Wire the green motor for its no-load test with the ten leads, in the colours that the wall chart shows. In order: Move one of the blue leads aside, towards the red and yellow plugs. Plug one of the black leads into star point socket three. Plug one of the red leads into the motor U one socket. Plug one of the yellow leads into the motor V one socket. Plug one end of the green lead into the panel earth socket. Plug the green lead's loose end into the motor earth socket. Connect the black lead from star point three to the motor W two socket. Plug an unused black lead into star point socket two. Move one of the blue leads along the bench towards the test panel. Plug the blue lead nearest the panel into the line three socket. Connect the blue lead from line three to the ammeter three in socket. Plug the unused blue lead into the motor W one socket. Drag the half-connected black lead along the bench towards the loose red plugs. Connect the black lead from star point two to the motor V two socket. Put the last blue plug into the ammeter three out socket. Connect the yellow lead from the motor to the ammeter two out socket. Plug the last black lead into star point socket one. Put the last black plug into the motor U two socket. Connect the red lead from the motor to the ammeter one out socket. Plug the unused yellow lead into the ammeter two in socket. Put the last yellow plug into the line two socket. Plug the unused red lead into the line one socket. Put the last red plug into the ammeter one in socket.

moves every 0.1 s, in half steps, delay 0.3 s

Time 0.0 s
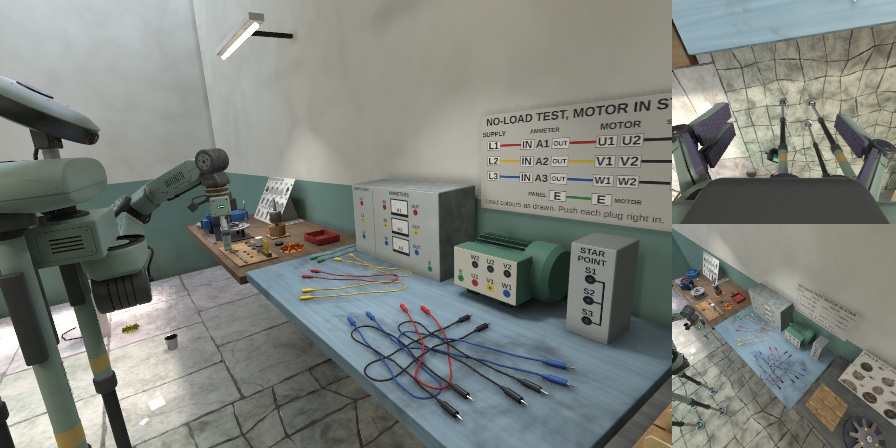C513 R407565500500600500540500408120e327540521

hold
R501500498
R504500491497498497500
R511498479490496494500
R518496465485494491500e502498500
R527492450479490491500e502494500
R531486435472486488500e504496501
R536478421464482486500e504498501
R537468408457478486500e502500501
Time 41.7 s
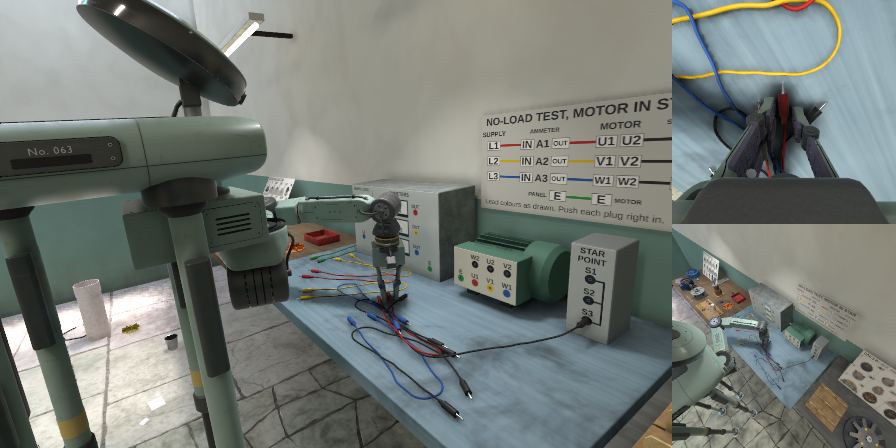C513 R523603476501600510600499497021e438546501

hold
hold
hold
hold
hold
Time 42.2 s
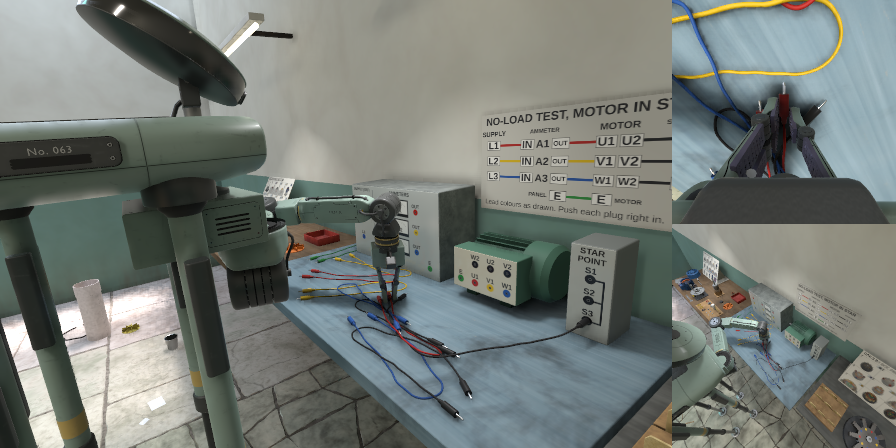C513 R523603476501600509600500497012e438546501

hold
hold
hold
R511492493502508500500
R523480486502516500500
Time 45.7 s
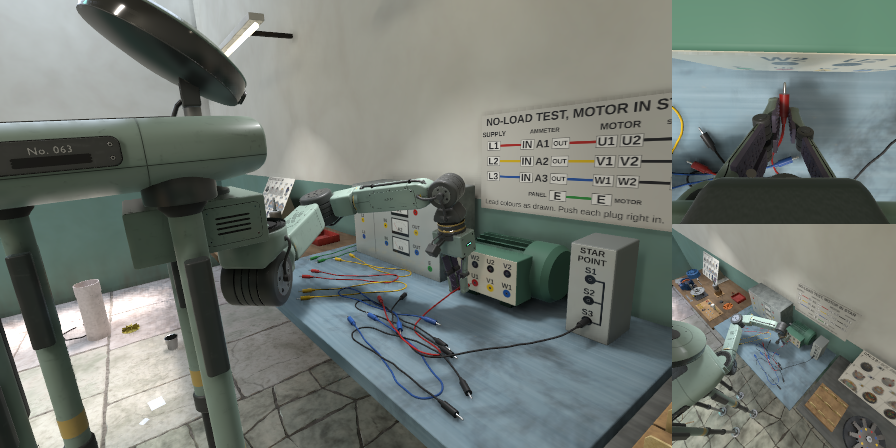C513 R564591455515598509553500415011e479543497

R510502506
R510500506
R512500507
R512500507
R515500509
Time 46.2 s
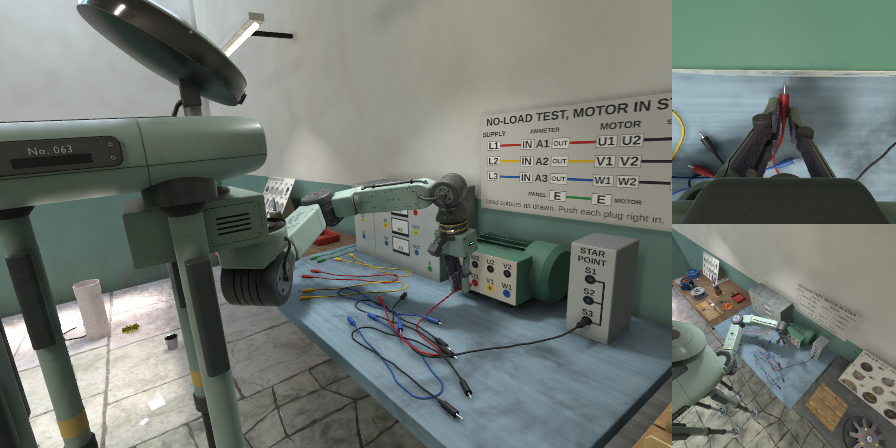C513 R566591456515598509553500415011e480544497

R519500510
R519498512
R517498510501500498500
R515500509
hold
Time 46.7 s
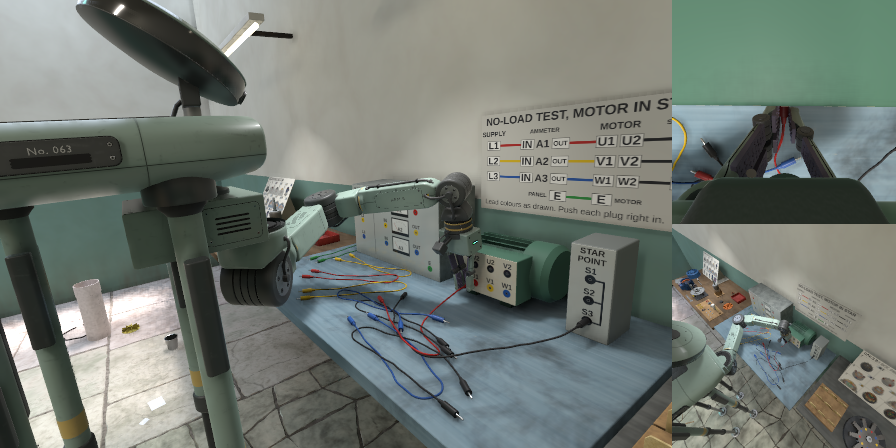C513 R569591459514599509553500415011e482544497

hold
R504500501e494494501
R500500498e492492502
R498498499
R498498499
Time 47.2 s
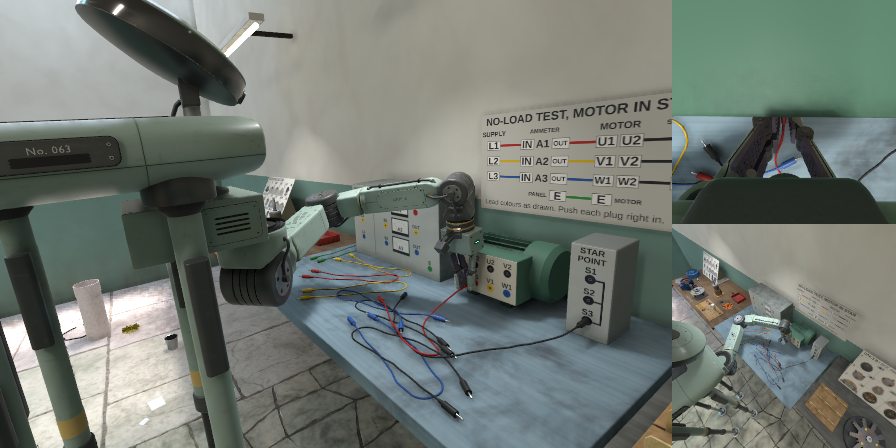C513 R570591459514599509553500415011e483544496

hold
hold
R498498499500500500515
hold
hold
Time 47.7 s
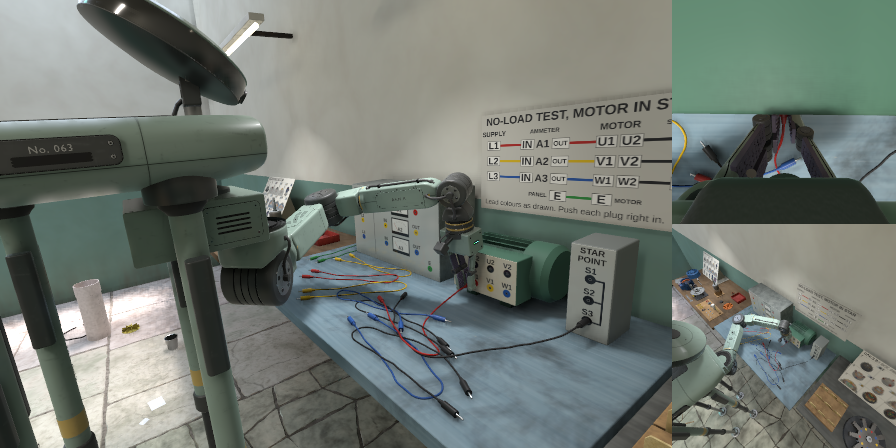C513 R570591459515598509553500415011e482543496

hold
hold
hold
R495492495
R483474490
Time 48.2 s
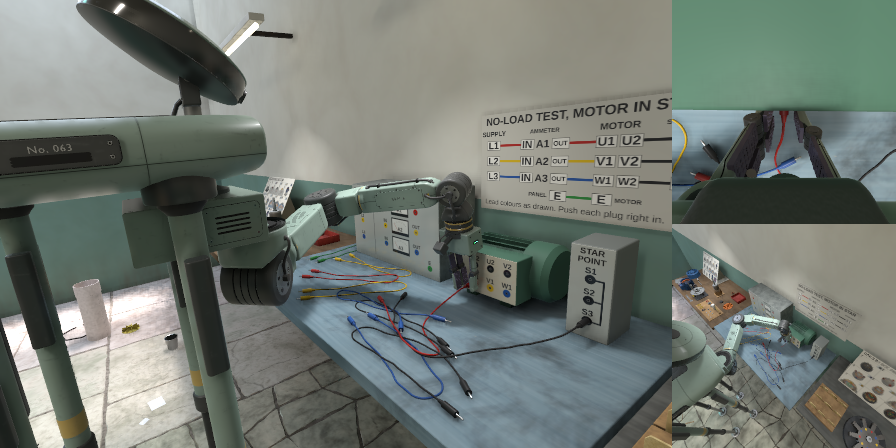C513 R570591459515598509553500415026e482543496

R468460494500496500500
R452456506500492500500
R439466527499484502500e443480512
R428482559499472502500e421486515
R423494579499466502500
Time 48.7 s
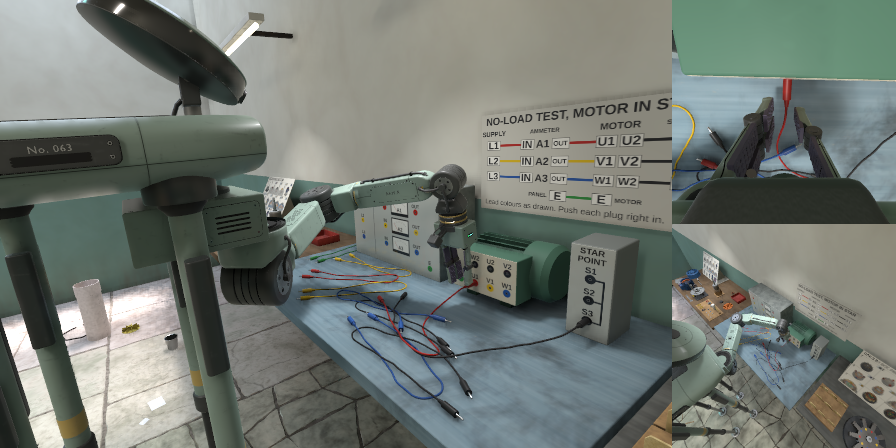C513 R565585458515598510554500416026e480541497

R422502585499464502500
R425502588499464502500e407506508
R426502592499464502500e408502502
R426502594499464502500
R433504595499464502500
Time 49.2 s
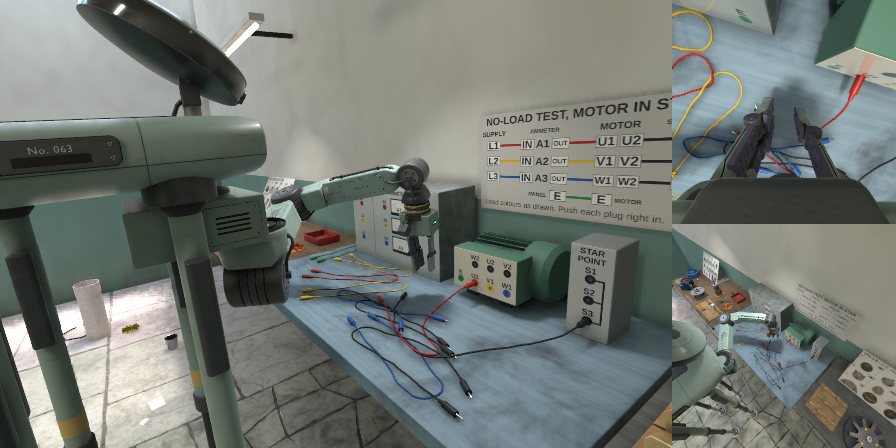C513 R547582473512599512573500432026e458540501

R437502598499464502500e436506493
R441502603499462502500e444502491
R443502605500462502500e453502491
R448502606500464500500e463504493
R451502605500464500500e478502495
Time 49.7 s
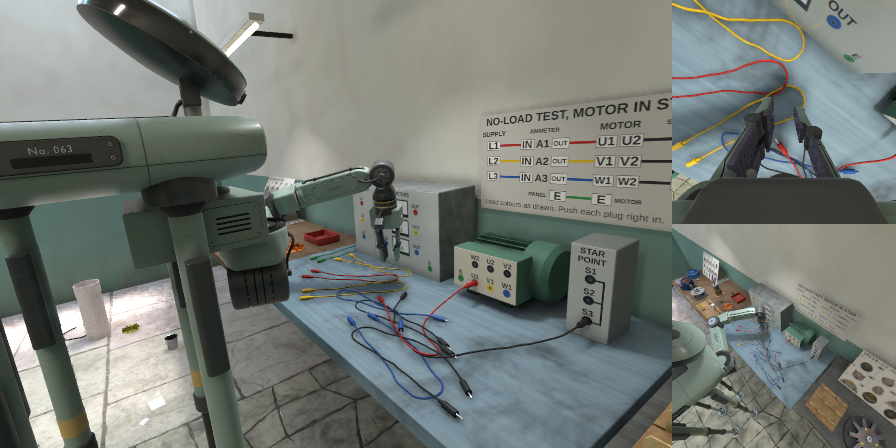C513 R526582502506599513593499463026e437542500

R454502606498464500500e489498497
R458502607498466500500e498498499
R464502612500466500500e511500503
R469502610500466502500e526496506
R472502612500466502500e534494506
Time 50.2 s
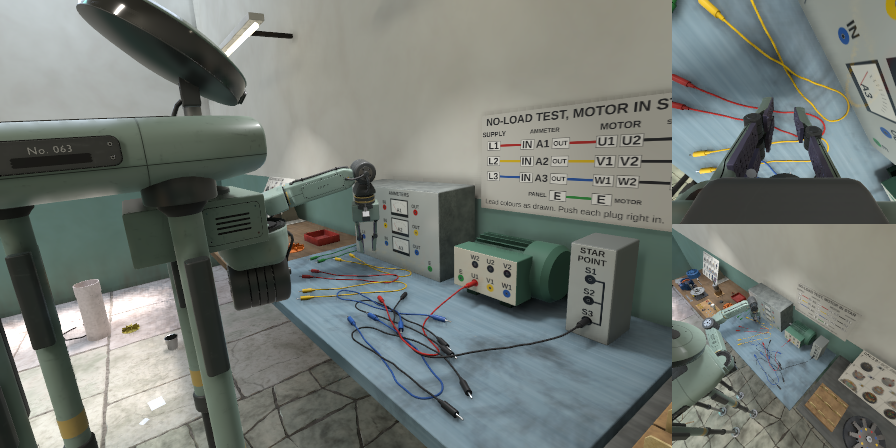C513 R513583531501599512600499497026e428543499

R473500610502466500500
R476500603502468500500
R480508585502474500500
R485516563502484500500
R490522544502492500500
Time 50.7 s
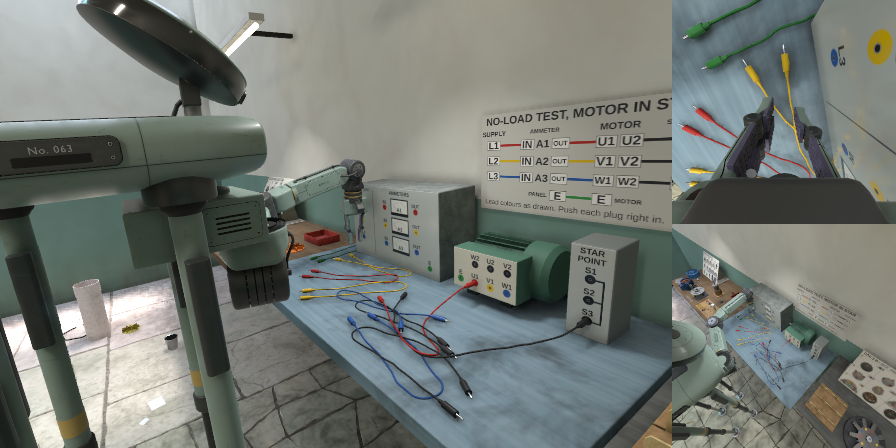C513 R504583561497600509596500529026e435542500

R496526526502496501500
R499522513
hold
hold
hold
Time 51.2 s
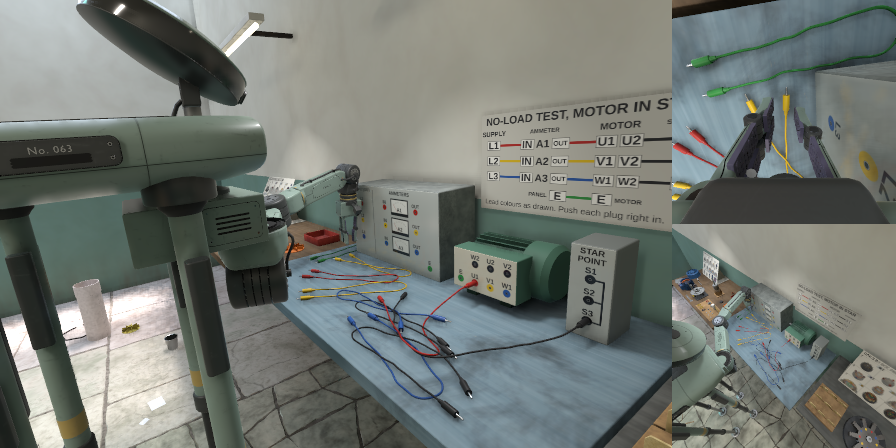C513 R500589574496600509591501540026e444545502

R502500500
R502502500
R505516495
R507532488e485512499
R509544485e484518500
R509544485e483520498
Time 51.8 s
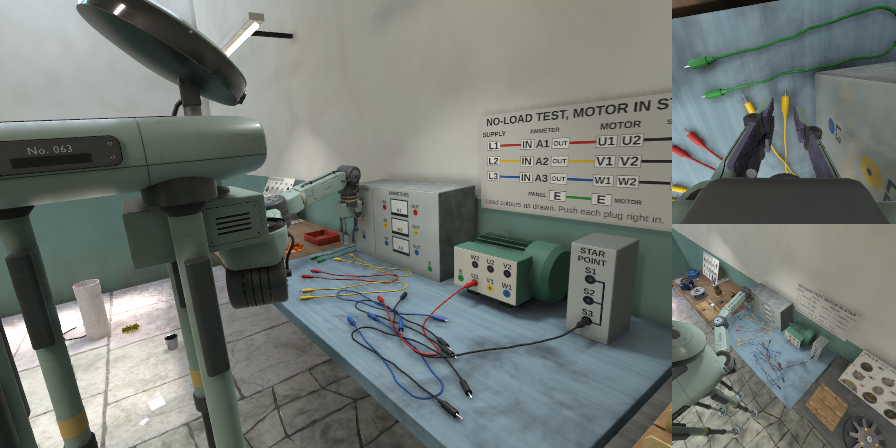C513 R500589575496599509592500540026e444546502

R506538490500500498500e488518501
R503528495
R501522498
R500518500
R500510500
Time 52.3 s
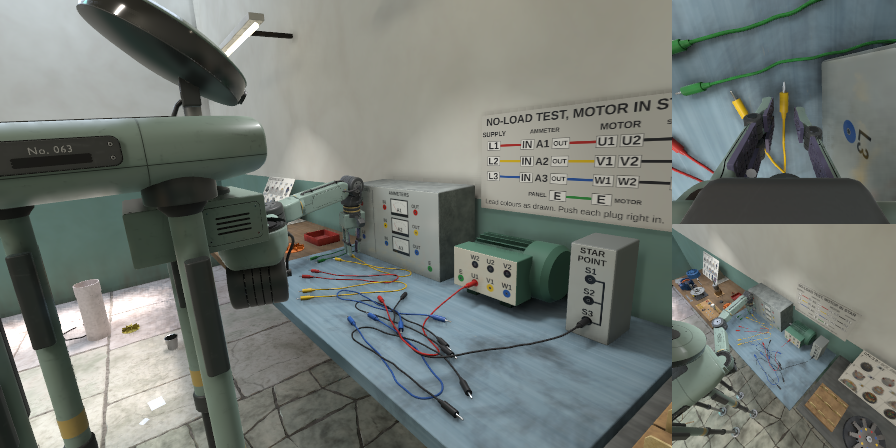C513 R502599571496599510592500540026e441550502

hold
R500504500500500500474
hold
hold
hold
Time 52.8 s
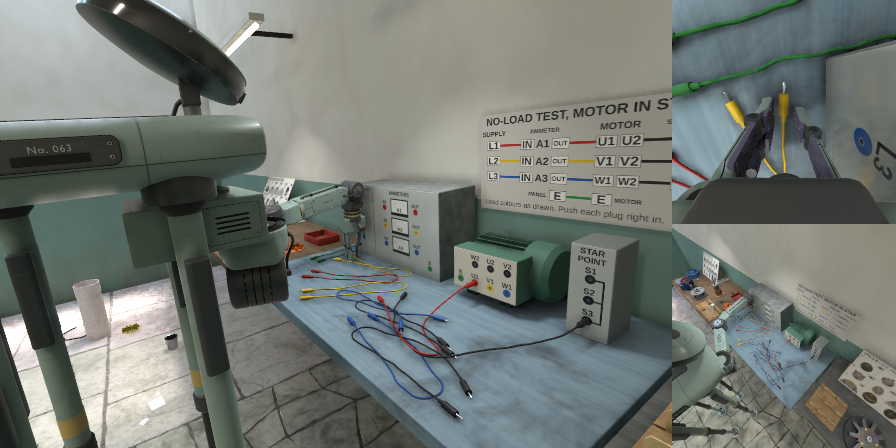C513 R502603571496599510592499540026e440552503

hold
hold
hold
hold
hold
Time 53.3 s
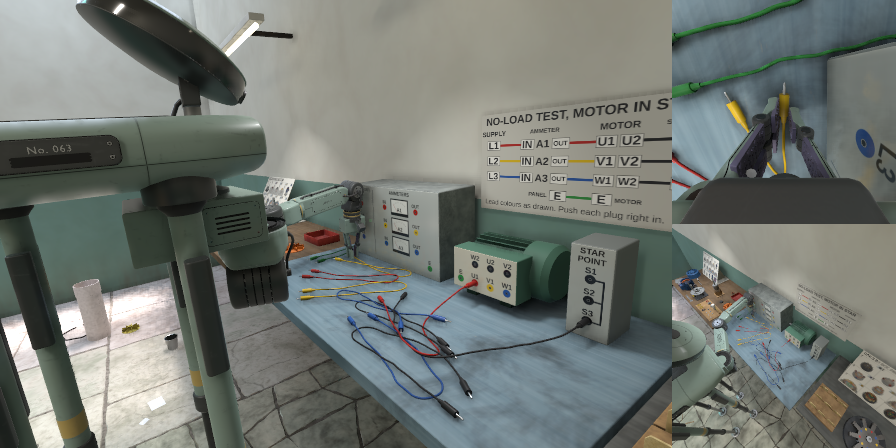C513 R502603571496599509592500540011e440552503

hold
R507494480502506500500
R512486456502514500500
R516476430500520500500e463486493
R520470413498524500500e463480491
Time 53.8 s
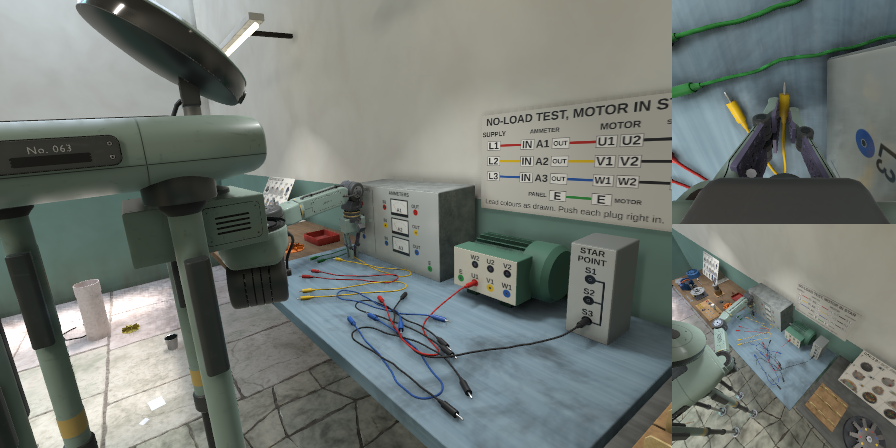C513 R502603571496599510592500540011e440552503

R524466404498526500500
R524466406498526500500
R522470412496526501500
R517476426496522501500e486490495
R512482448498514500500e491488496
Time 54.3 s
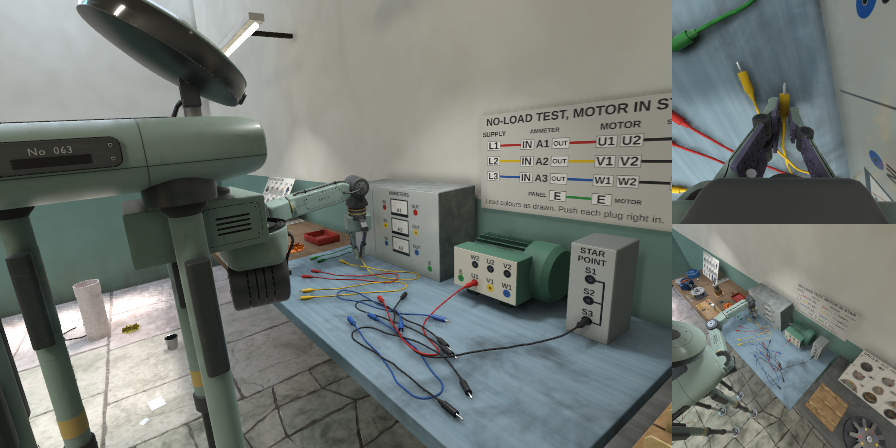C513 R507597552498599512597499522011e431549500

R508488465498510500500e498492499
R506494482
hold
hold
hold
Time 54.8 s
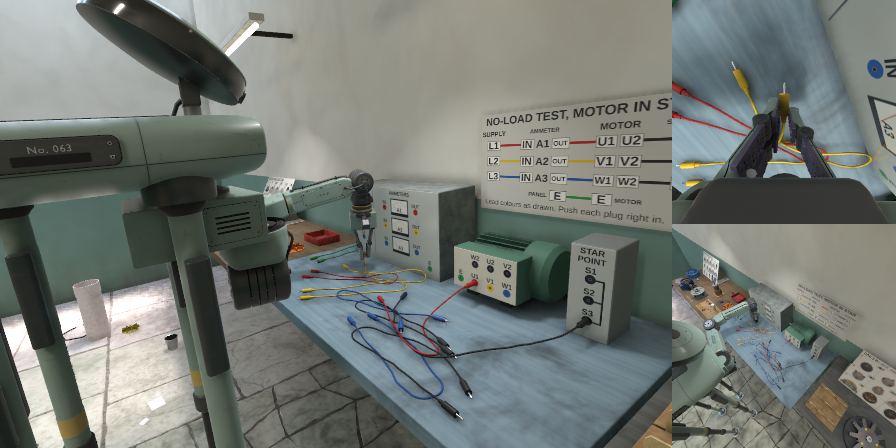C513 R511591534500599511600500505011e427547499

hold
R510498483500506500500
R523498461500514500500
R538496437500520500500e513498503
R548494418500526500500e524492504
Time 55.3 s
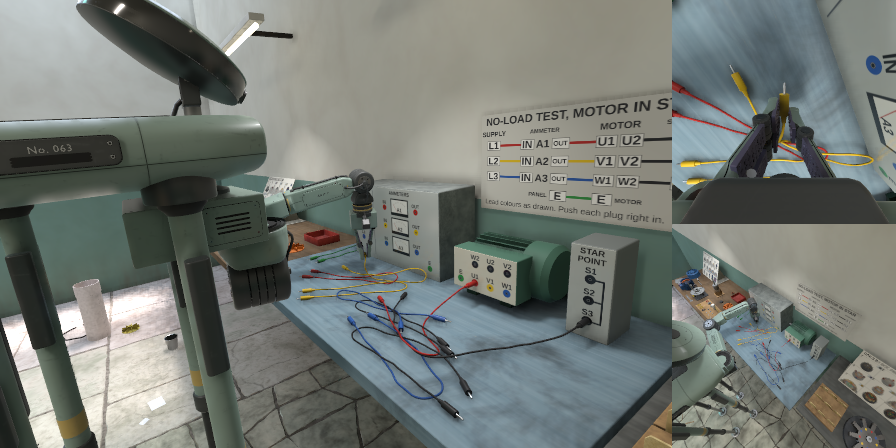C513 R512591534500599510600500504011e427547499

R555492406500532500500e532492506
R557492404498534500500e543494508
R560492399498534500500e549496508
R559492403500532500500e555494507
R558492401498532500500e561492506
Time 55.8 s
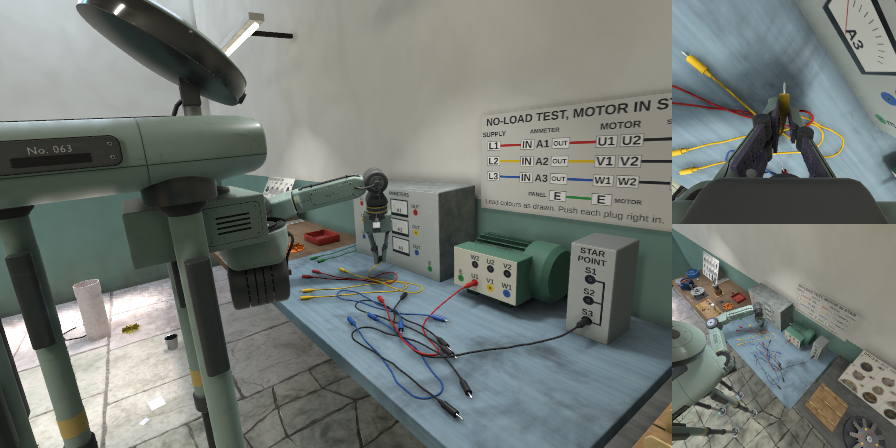C513 R524589513502599511598500480011e432546500

R558492401498534500500e565490503
R560492399500534498500e572488499
R560492401500534498500e576494498
R560490401498534500500e581494495
R560492401498534500500e587490487
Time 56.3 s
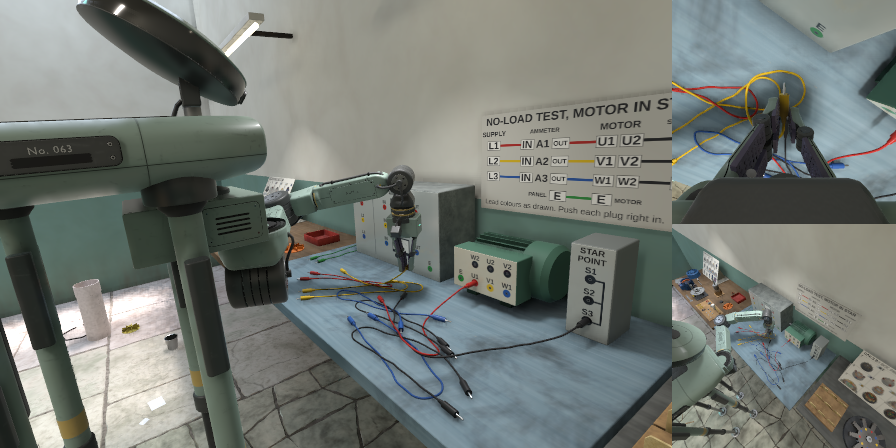C513 R538587489504599510589501453011e449543502

R558494401500534500500e584492483
R556492402500532500500e589490476
R554494411498530499500e580492474
R551498424498526499500
R546510454500518498500
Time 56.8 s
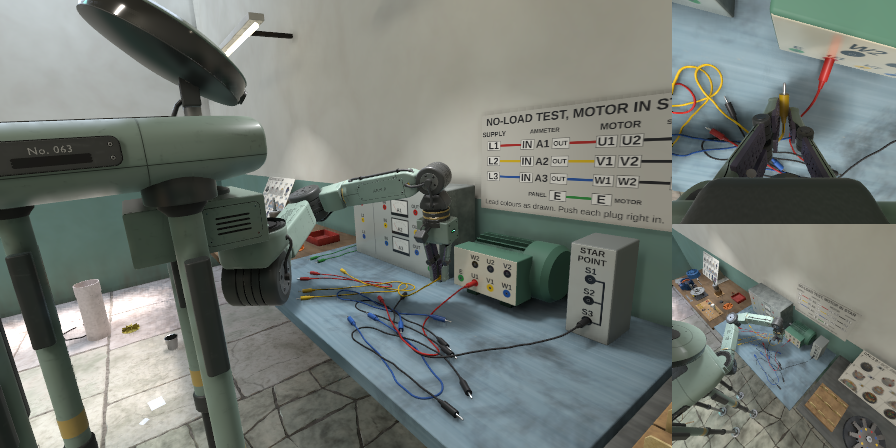C513 R555585459507599508567501426011e472540499

R541522482500512498500
R531526499
R520520507
R510512506500500500500
hold
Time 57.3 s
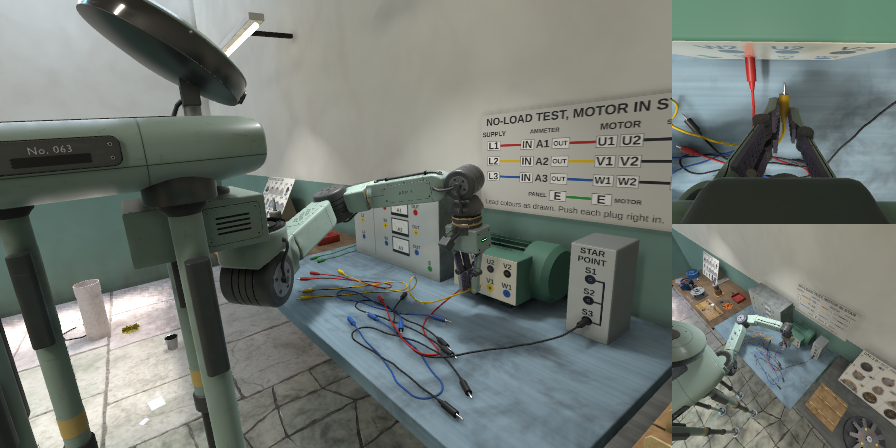C513 R567586445508599505553500415011e489541493

hold
hold
hold
R505504503501500498500
R510508506503500495500
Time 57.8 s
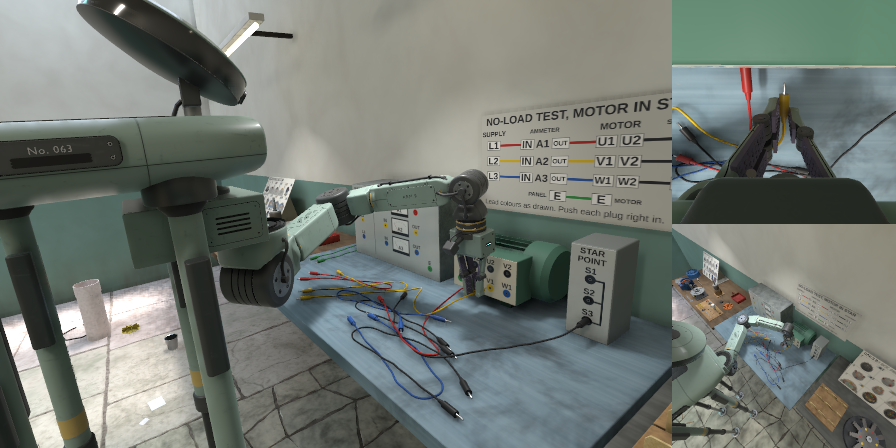C513 R570589446509600505552500415011e491543493

R510508508
R510504506
R512500507
R512500507
R515500509
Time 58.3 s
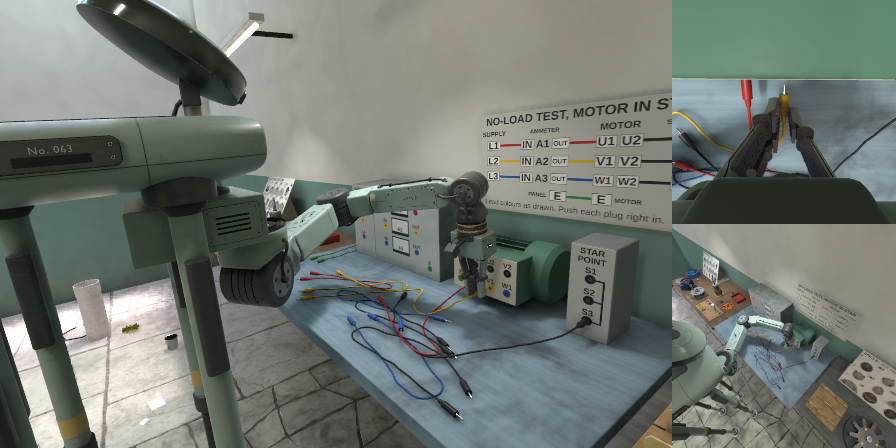C513 R572591447511599506552500415011e491543493

R517500512
R519498512
R517498510
hold
R509498504
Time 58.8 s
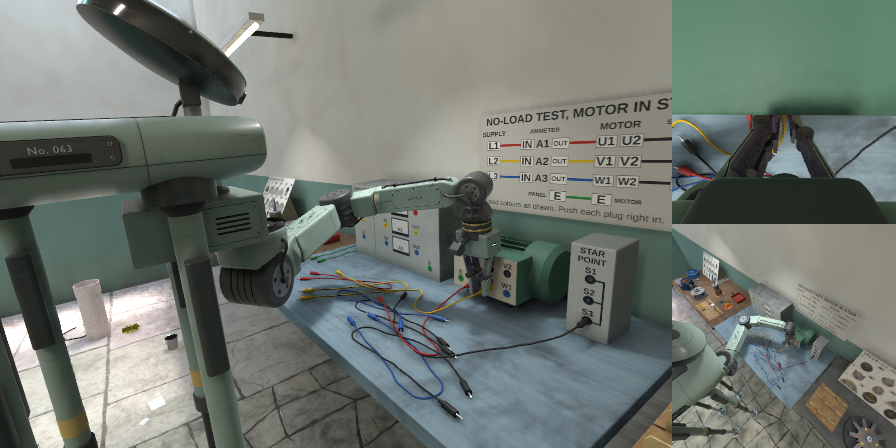C513 R575591449509599506552500415011e493544492

hold
hold
R502498501e494492501
R498498499
hold
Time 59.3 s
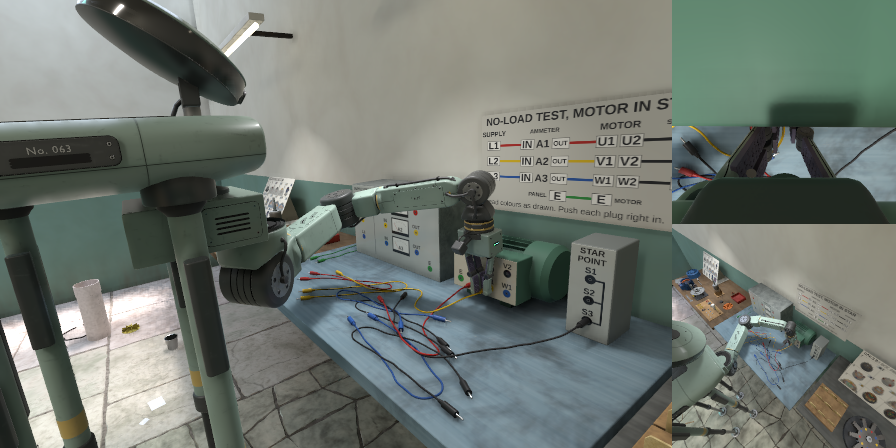C513 R576591450509599506552500415011e494544491

hold
R500498498500502500515
hold
hold
hold
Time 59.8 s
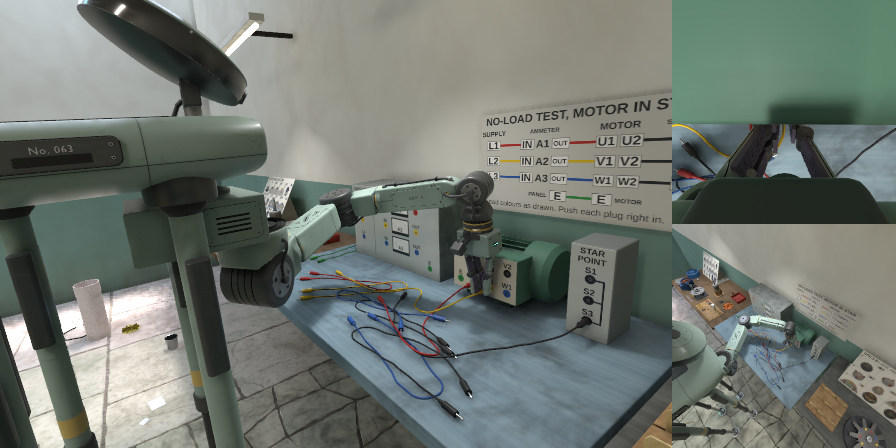C513 R576591450510599506553500415011e493543492

R498498499
R488482493
R475466490500496500500
R458456498500488500500
R446456513500476500500e456470513
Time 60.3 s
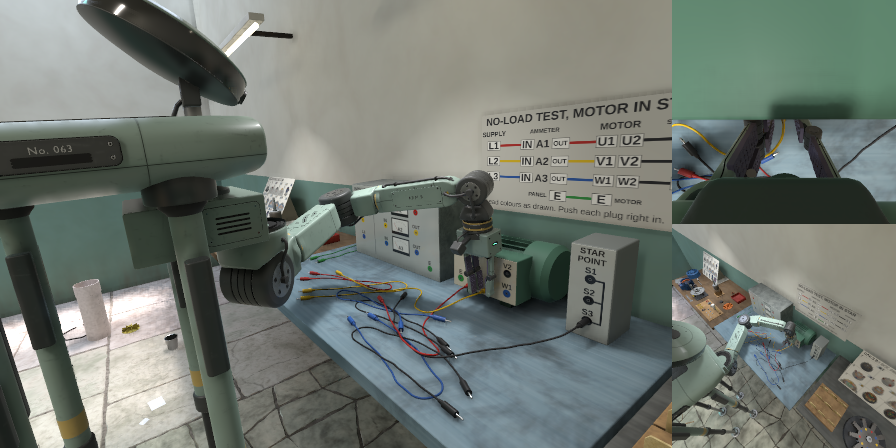C513 R575590449510599506552500414026e493543492

R442474541500460500500e441476519
R441492564500448500500e431488523
R442500574500444500500e429492522
R442502574500442500500e428492518
R440502574500442502500e428496516
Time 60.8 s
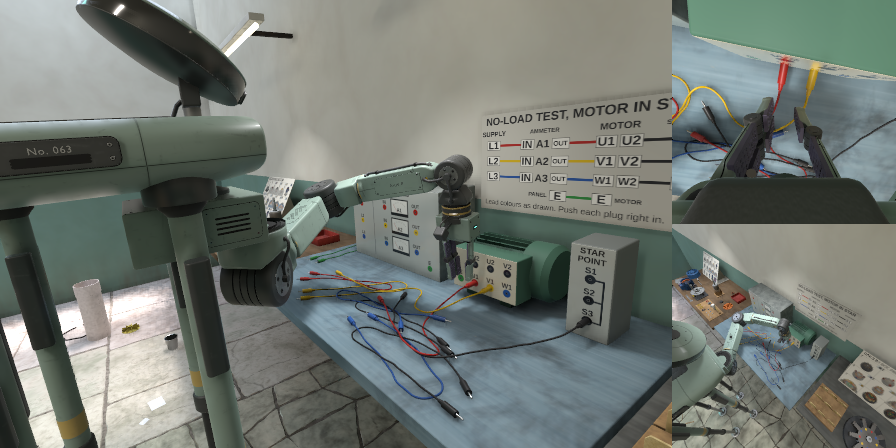C513 R563581454510599509570500429026e483537495

R440502574500444502500e433494510
R442502576500442500500e432492506
R440500576502442500500
R440500574502442501500
R442502574500442502500
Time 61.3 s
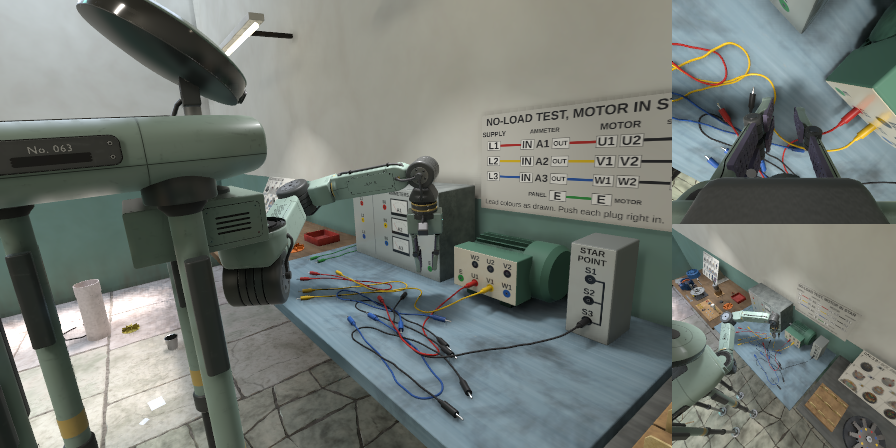C513 R546581475504599513597500476026e463536499

R442502574500444500500e443494495
R440502576500442500500e443490493
R440502576502442501500e449490492
R442502576502442501500
R441502578500442502500
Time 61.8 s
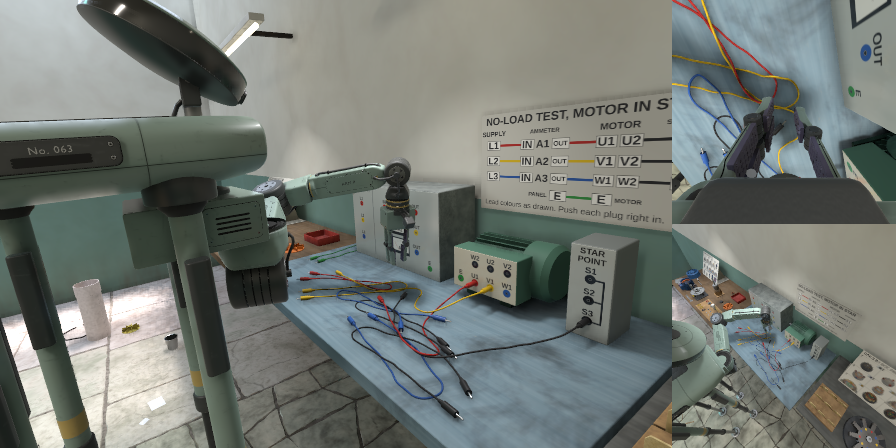C513 R530582495497599513595499530026e446535500

R442500576500444500500
R442502574502444501500e467496492
R440502574502442501500e471492491
R440500576500442502500e475494492
R441500578500442500500e482498494
